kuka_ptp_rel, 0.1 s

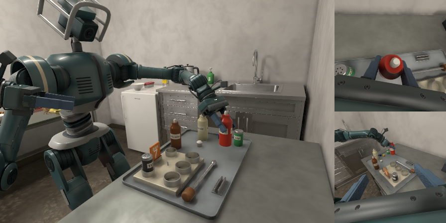R joints 11 31 41 134 -78 97 -24, 350 -266 290, 54 79 -29, 84 -54 7, 110. L joints 81 36 -86 87 -124 52 40, 651 133 131, 65 -23 -72, -33 -94 0, 45. Torso joints 415. Base. Camera 832 -538 390, -53 80 -27, 84 54 -6

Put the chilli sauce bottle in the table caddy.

L: PTP_REL {A1 0.03, A2 -1.25, A3 0.20, A4 0.31, A5 1.80, A6 -0.52, A7 -3.04}
L: GRIP(42.1)
